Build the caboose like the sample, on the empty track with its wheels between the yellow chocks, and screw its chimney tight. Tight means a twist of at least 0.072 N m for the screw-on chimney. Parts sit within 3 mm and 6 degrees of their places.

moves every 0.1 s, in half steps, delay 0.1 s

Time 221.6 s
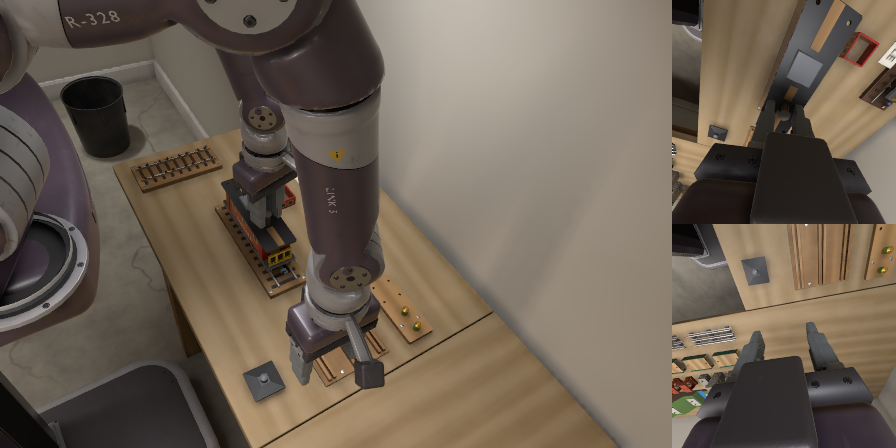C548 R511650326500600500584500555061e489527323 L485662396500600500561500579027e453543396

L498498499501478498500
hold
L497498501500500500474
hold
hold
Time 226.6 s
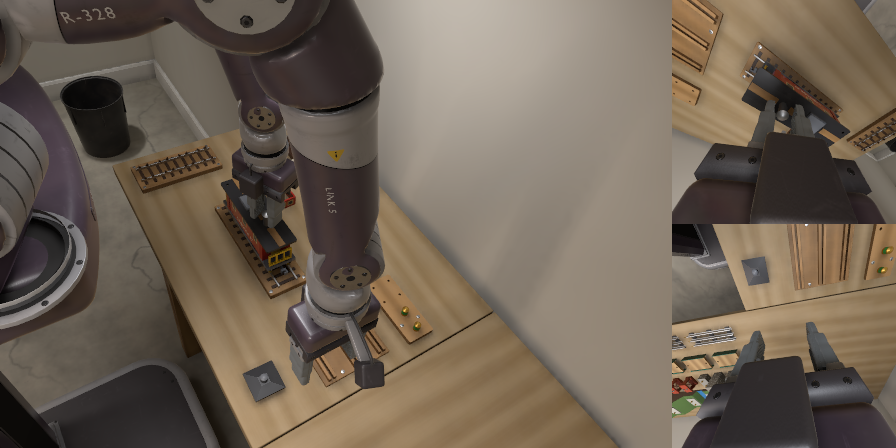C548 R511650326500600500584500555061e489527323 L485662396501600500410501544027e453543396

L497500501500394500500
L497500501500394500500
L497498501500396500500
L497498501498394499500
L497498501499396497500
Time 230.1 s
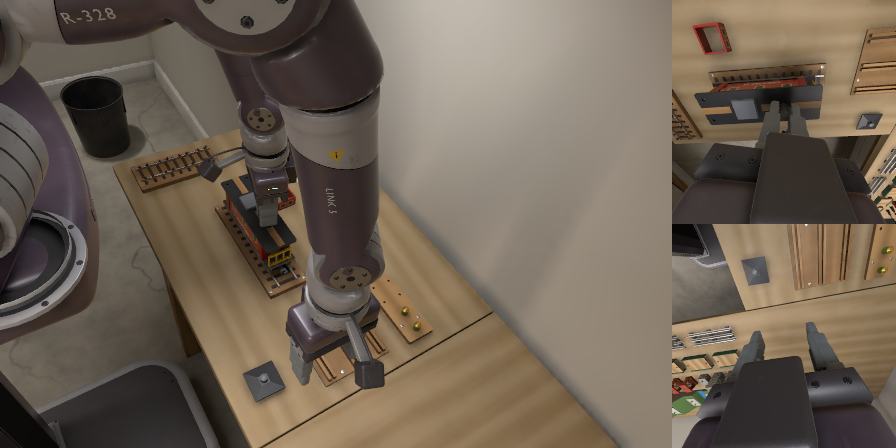C548 R511650326500600500584500555061e489527323 L485662396501600501520501402016e453543396

L495500502501588503500
L495500502502544501500
hold
hold
hold
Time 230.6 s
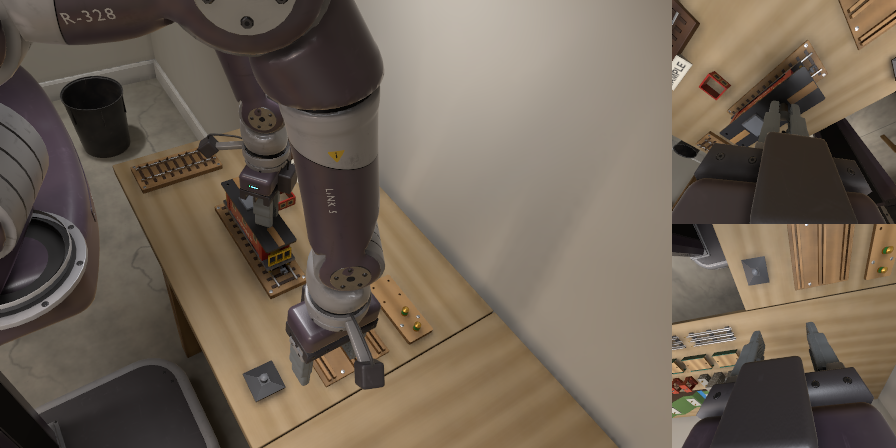C548 R511650326500600500584500555061e489527323 L486662396501600500470501404016e453543396

L495502502500510500504
L495502502500538500500
L495504502502562501500
L495504502502570501500
L495504502500570500500
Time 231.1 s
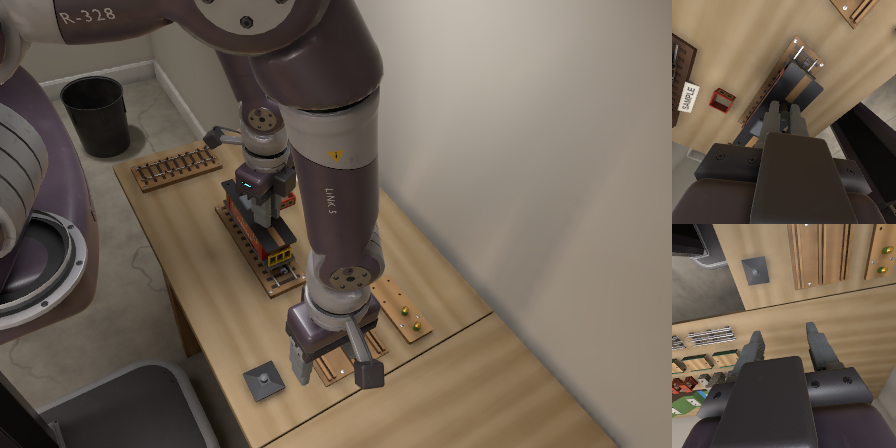C548 R511650326500600500584500555061e489527323 L486662396501600501443501418016e453543396

L495504502500572500500
L494504504502572501500
L494504504502572501500
L495504502502572501500
L495504502500572500500
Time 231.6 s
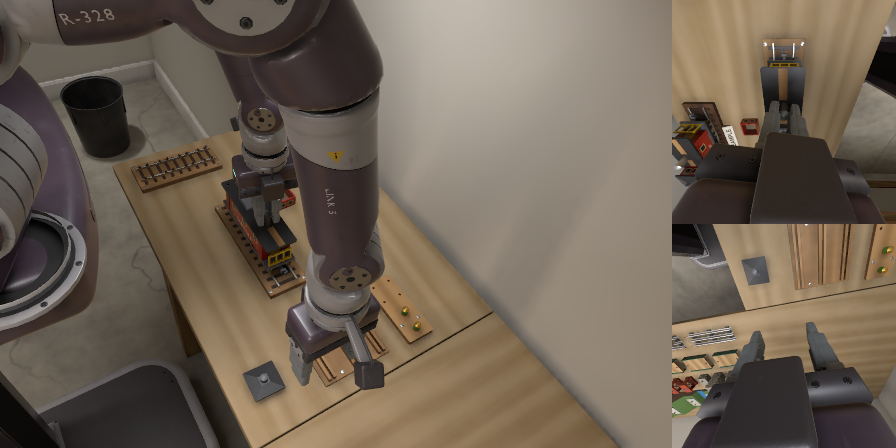C548 R511650326500600500584500555061e489527323 L485662396501600501405501470016e453543396

L495504502499572502500
L495504502502572501500
L495504502502572501500
L495502502500572500500
L495504502500572500500
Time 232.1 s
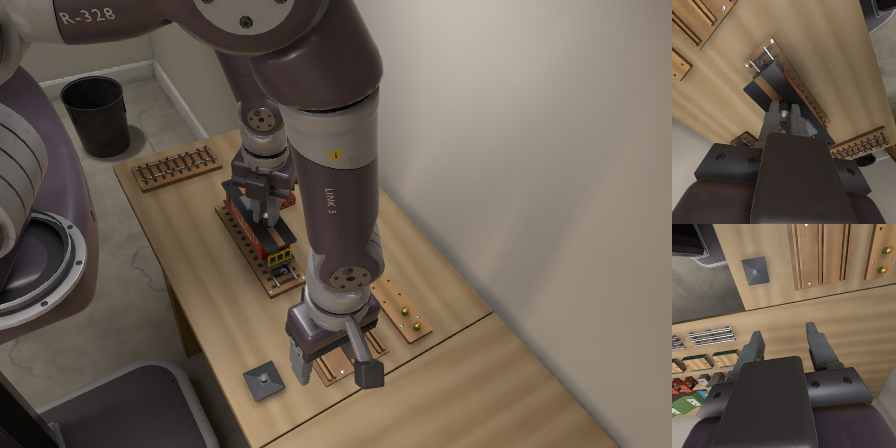C548 R511650326500600500584500555061e489527323 L485662396501600500406501534016e453543396

L495504502502572501500
L495504502502572501500
L495502502499572502500
L495502502499574502500
L495504502500572500500
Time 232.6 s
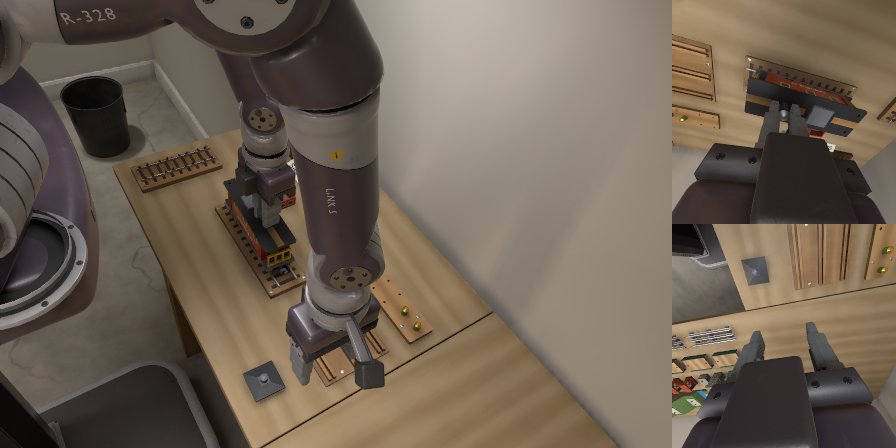C548 R511650326500600500584500555061e489527323 L486662396501600500446500584016e453543396

L493504501502562501500
L493504501502536501500
hold
hold
hold
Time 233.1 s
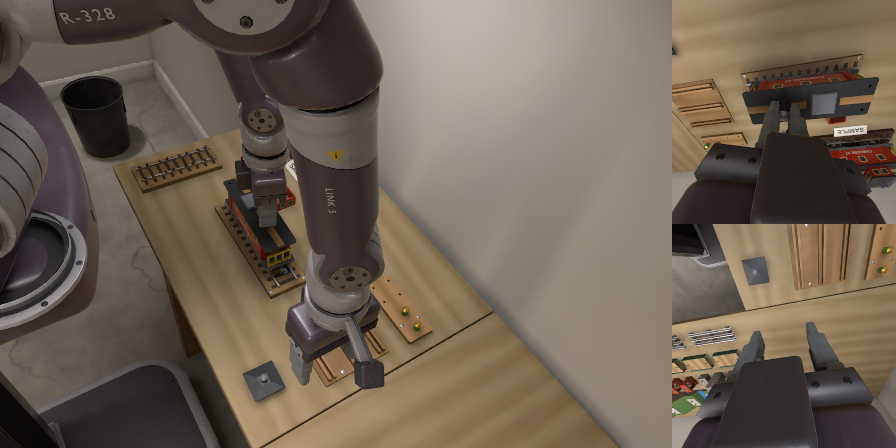C548 R511650326500600500584500555061e489527323 L485662396501600501478499597016e453544396

hold
L496500500500500500490
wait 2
L496500500500498500500
L497500501500496500500
L497500501499494502500
hold
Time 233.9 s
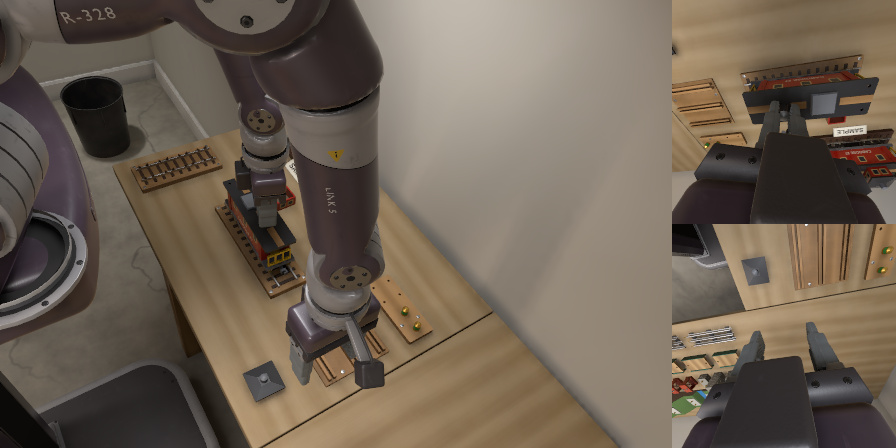C548 R511650326500600500584500555061e489527323 L485662396501600501477499597016e453543396

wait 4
L497500501500498500500
hold
L499500502500496500500
hold
hold
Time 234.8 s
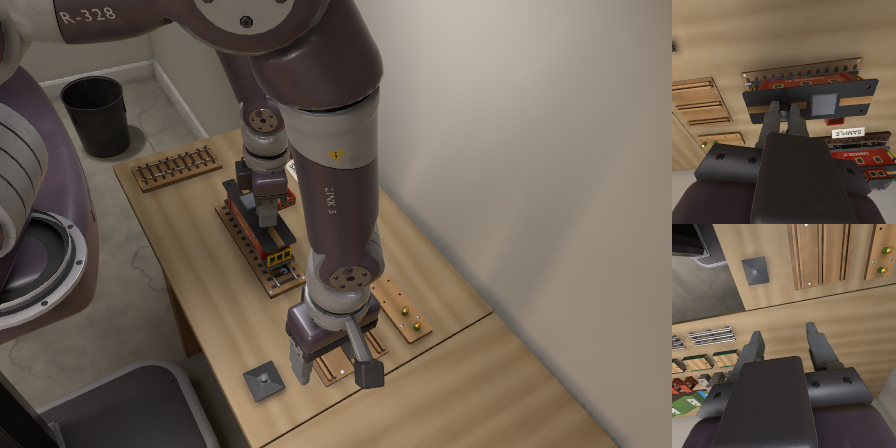C548 R511650326500600500584500555061e489527323 L485662396500600501474499597016e453544396

hold
L498500499
hold
hold
L497500501501500498511
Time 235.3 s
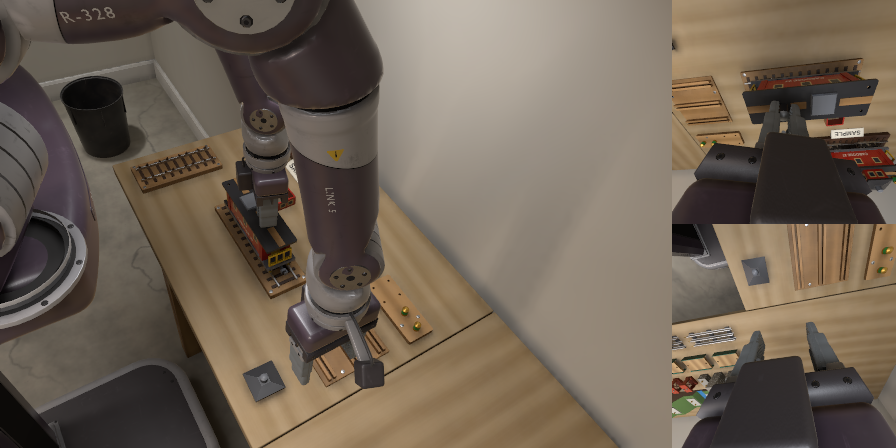C548 R511650326500600500584500555061e489527323 L485662396500600501473499596016e453544396

hold
hold
hold
L500496500
L498480499
L497464501498496499500
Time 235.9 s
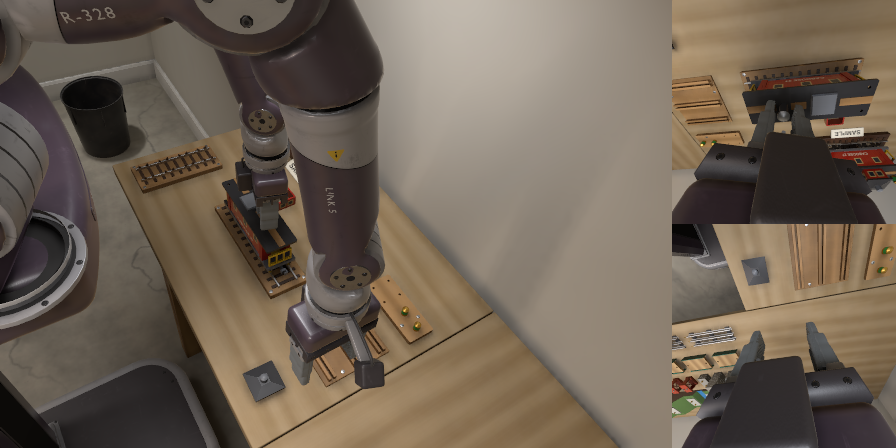C548 R511650326500600500584500555061e489527323 L486662396501600501473499596027e453544396

L498462508498476499500
L500468513499450502500
L501480518499430502500
L499488522500418500530
L498494523500412500500
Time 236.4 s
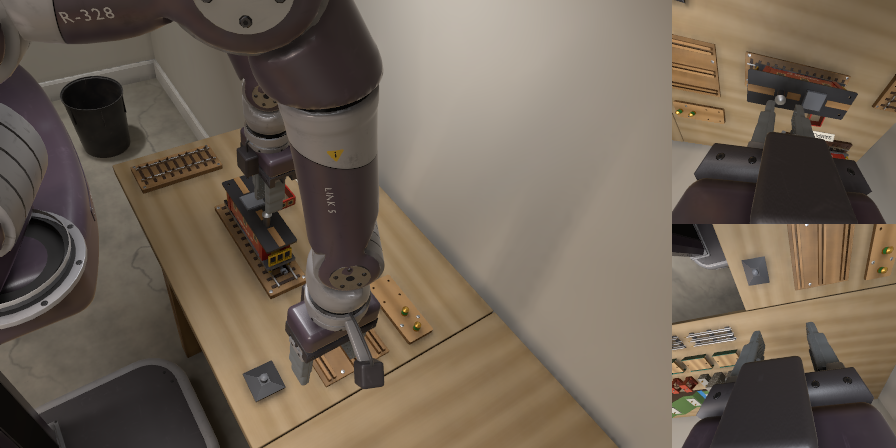C548 R511650326500600500584500555061e489527323 L486655399500600500437500578027e451538398

L499496522500414500500
L501498522500412500500
L500498524500414500500
L500498524500414500500
L501498522500412500500
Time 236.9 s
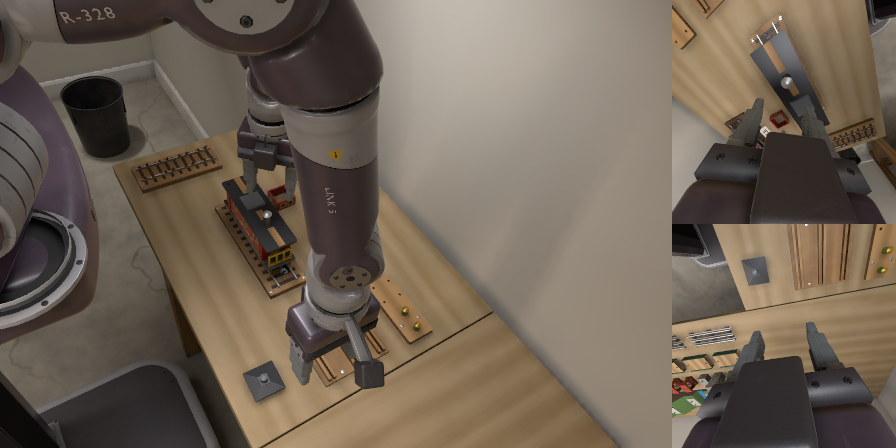C548 R511650326500600500584500555061e489527323 L486654405500600500400500508057e450537402

L499500522500412500500
L499500522500412500500
L498502523500414500500
L500502524500414500500
L501502522500412500500
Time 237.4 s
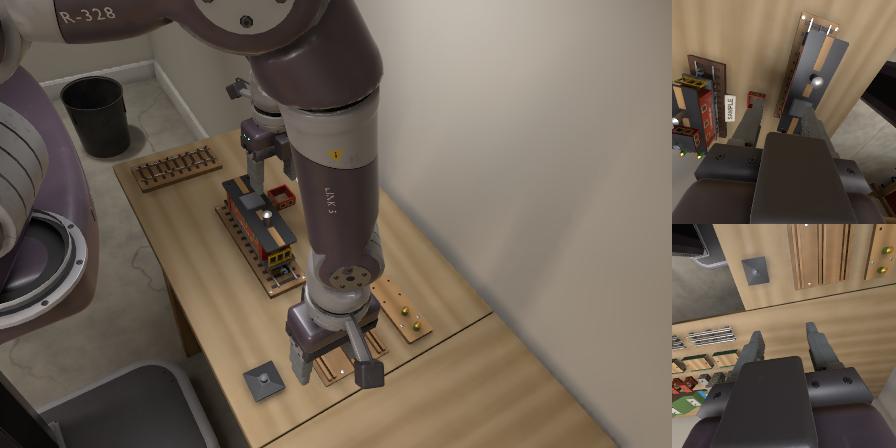C548 R511650326500600500584500555061e489527323 L487655411500600500425500433057e450538405

L501502522500412500500
L499504522500414500500
L498504523500414500500
L498506523500412500500
L501506522500412500500
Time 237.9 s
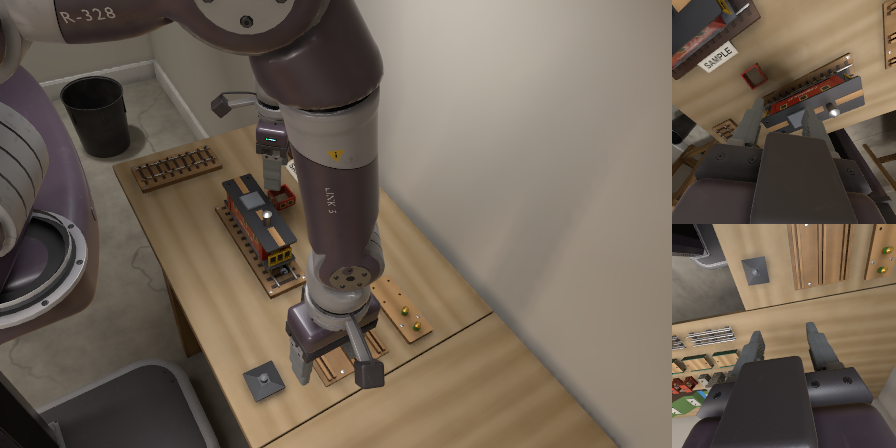C548 R511650326500600500584500555061e489527323 L487656417500600500497500400057e451540409

L501506522500412500500
L501506522500412500500
L499508522500414500500
L498508523501414498500
L500510524501412498500
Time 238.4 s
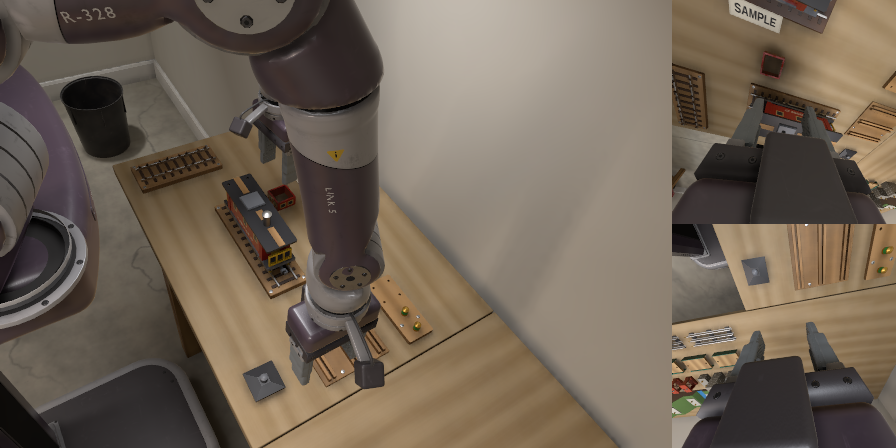C548 R511650326500600500584500555061e489527323 L488658423500600500570500429057e451542413

L501516522500412500500
L499522522500414500500
L501528522500414500500
L499540522500414500500
L499550522501416498500
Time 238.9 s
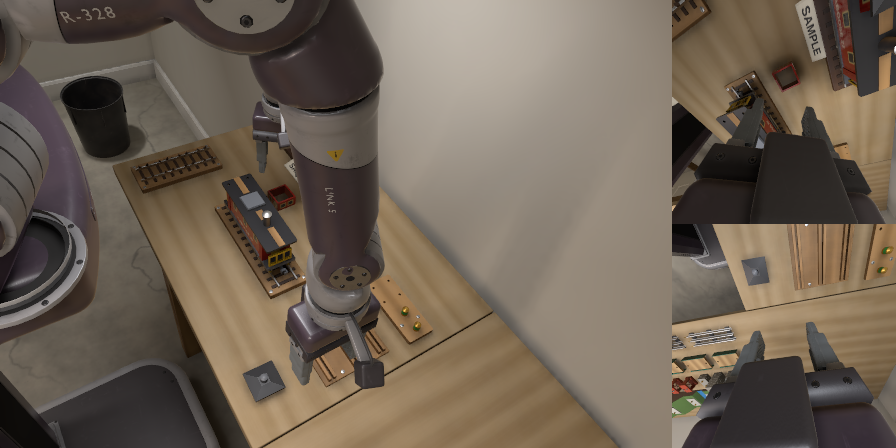C548 R511650326500600500584500555061e489527323 L489664429500600500600500502057e452548417

L499558522501424498500
L499562517500436500500
L498554510500458500500
L497542505501482498500
L497524501
